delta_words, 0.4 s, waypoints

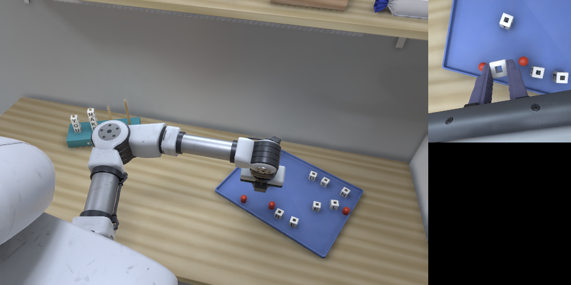R 147 763 645, 9 91 40, 98 0 -21, 21. Base. Camera 867, 1 68 73, 100 -2 0

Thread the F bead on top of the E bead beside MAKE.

R left 88 up 11 away 56 ccw 4 close 21
